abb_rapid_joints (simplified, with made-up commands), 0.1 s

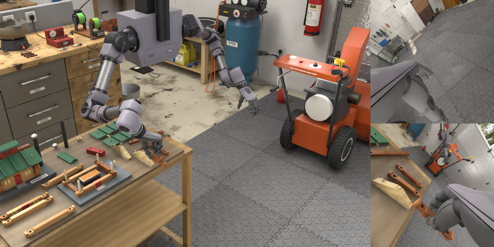R joints 11 37 108 76 -98 -76, 447 -336 847, 18 0 -98, -8 100 -2, 11, tips 15 35 124, 22 62 125, 5 60 125, -12 42 56, -28 39 51. L joints -48 57 117 8 -29 50, 303 443 739, 0 0 -100, -100 0 0, 96, tips 15 12 123, 26 -105 124, 5 -106 125, -16 -106 122, -40 -102 103. Torso joints 404. Base. Camera 1561 -1089 1755, -67 56 -49, 65 76 -1
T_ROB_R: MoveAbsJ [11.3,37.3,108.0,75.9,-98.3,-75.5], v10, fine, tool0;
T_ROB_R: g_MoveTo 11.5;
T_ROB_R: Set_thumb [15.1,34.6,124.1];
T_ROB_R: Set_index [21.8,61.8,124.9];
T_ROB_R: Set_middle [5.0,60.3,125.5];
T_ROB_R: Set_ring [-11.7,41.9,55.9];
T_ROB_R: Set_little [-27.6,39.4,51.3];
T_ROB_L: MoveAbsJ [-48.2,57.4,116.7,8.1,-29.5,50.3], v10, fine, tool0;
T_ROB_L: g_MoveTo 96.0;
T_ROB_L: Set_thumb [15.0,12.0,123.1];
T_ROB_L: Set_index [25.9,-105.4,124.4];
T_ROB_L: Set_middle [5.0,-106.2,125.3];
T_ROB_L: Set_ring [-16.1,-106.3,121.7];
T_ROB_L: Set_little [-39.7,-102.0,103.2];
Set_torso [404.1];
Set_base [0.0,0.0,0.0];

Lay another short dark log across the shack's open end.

T_ROB_R: MoveAbsJ [8.3,48.7,106.3,86.3,-93.9,-79.9], v500, fine, tool0;
T_ROB_R: g_MoveTo 0.4;
T_ROB_R: Set_thumb [20.2,70.7,105.6];
T_ROB_R: Set_index [19.8,42.5,116.9];
T_ROB_R: Set_middle [5.0,39.9,114.5];
T_ROB_R: Set_ring [-11.6,42.0,55.8];
T_ROB_R: Set_little [-27.3,39.5,51.3];
T_ROB_L: MoveAbsJ [-48.2,57.3,116.7,8.0,-29.5,50.3], v10, fine, tool0;
Set_base [0.0,0.1,0.0];
